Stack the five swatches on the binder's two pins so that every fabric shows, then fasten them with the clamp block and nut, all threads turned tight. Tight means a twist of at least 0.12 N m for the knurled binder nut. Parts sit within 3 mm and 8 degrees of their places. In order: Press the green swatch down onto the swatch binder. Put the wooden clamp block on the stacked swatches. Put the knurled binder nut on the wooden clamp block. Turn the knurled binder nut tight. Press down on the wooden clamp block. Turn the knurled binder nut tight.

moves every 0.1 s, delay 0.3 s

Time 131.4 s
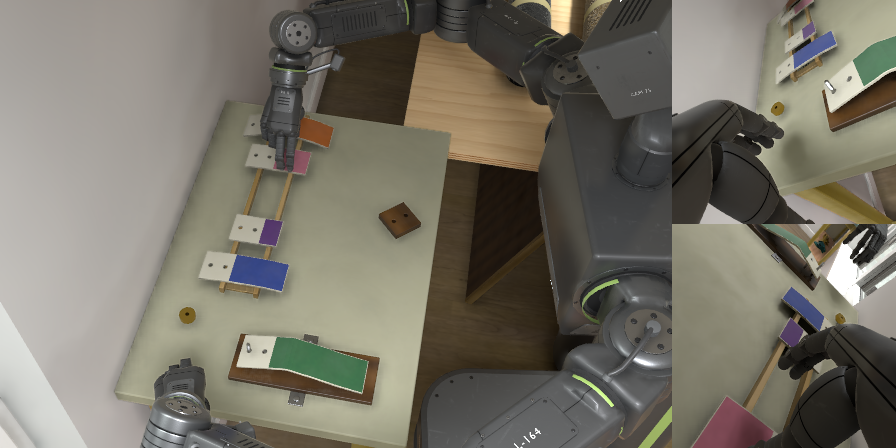C553 R489762493500600500482500402066t513500604i520579605m505579605r492534555l482533550e562719532 L462758367500600507517507402081t513510603i518411604m503410605r489410602l476412586e532708314

R498500536e492488498
R500499520
R500499509
hold
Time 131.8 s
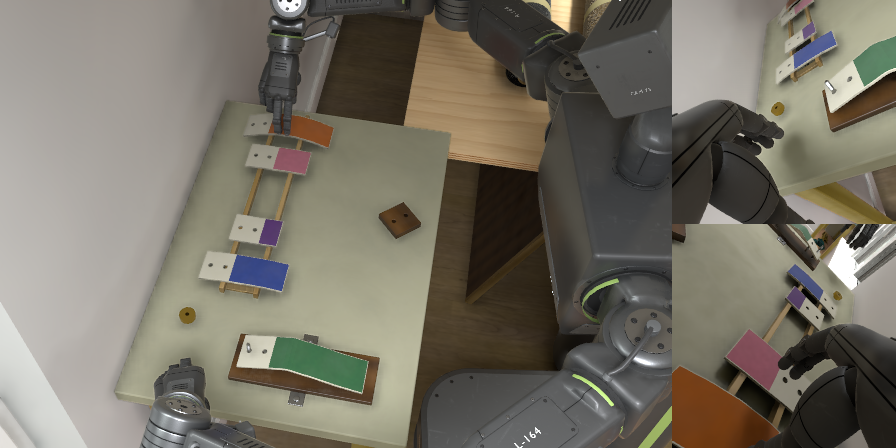C553 R487763513500600499482499402066t513500604i520579605m505579605r492534555l482533550e562714533 L462758368500600507517507402081t513510603i518411604m503410605r489410602l476412586e532708314

hold
hold
hold
hold
R501499498
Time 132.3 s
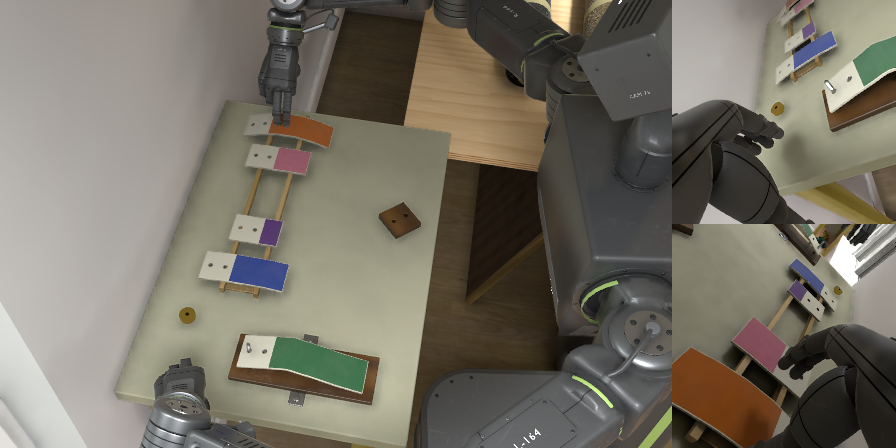C553 R487763517500600500482500402066t513500604i520579605m505579605r492534555l482533550e561712533 L462758367500600507517507402081t513510603i518411604m503410605r489410602l476412586e532708314

R501499497
hold
hold
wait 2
R501498492t500506500i500495500m500494500
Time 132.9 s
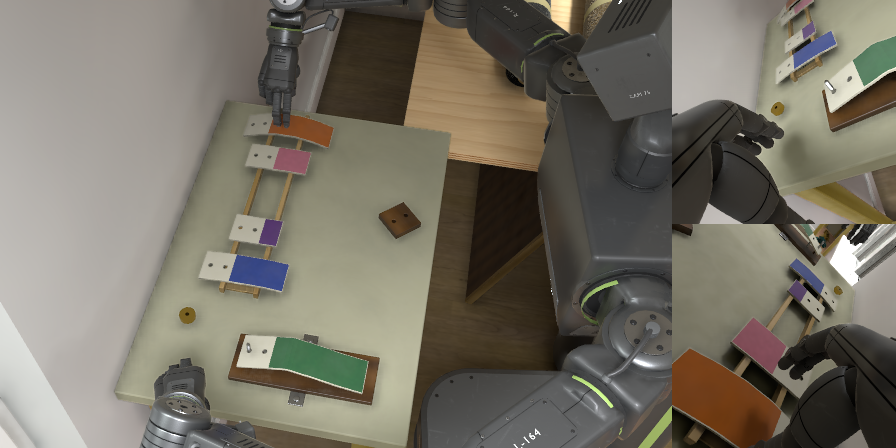C553 R487763516500600500482500402066t513500604i520579605m505579605r492534555l482533550e561712533 L462758367500600507517507402081t513510603i518411604m503410605r489410602l476412586e532708314

R502498483500500501500t500512500i500489500m500489500
R502497466t500512500i500488500m500488500
R503497451500500502500t500511500i500488500m500488500
R503496437500500502500i500493500m500493500
R503496428500500503500i500498500m500498500
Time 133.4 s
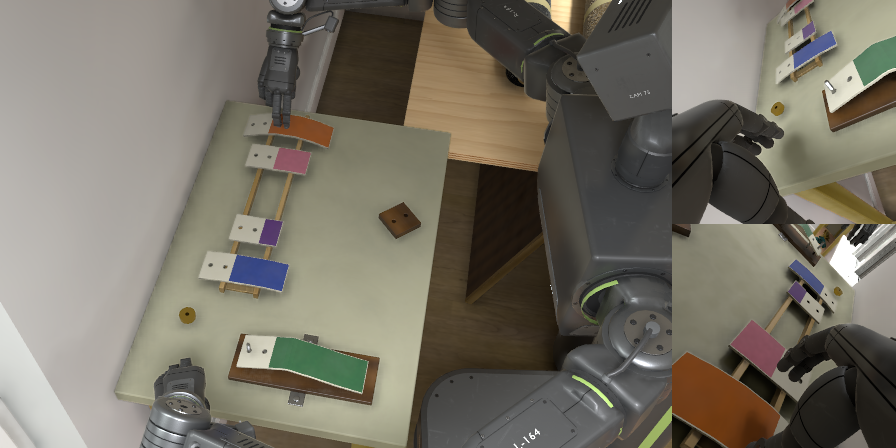C553 R486763514500600500482500402056t513505605i520574605m505574605r492534555l482533550e561712533 L462758368500600507517507402081t513510603i518411604m503410605r489410602l476412586e532708314

R503496424t500499500i500498500m500499500e489499494
R503496423500500503500t500503500i500497500m500497500e484500491
R503496423t500501500i500498500m500499500e479498488
R503496422500500503500t500507499i500497499m500497499r500500499l500500499
